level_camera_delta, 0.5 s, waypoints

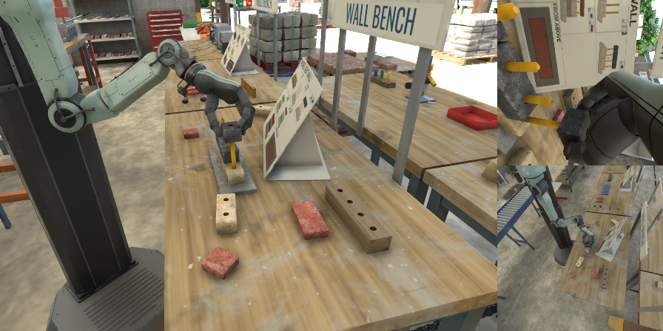R -58 330 785, 16 69 -71, 98 1 22, 43, tips 20 24 149, 28 86 150, 5 86 150, -16 77 145. Base. Camera 1359, -2 49 87, 100 4 0

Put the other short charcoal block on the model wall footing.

R501527502499500499485t501519496i500489498m500494499r500500500 B500500500
